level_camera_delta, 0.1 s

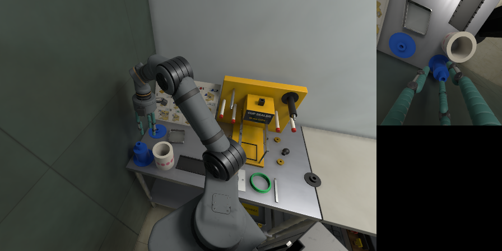R -202 654 548, -5 99 -13, 85 -2 -53, 52. Base. Head -31 48. Camera 858, 0 75 66, 100 0 0

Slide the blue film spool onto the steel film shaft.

R478503487506473500500 B500500500
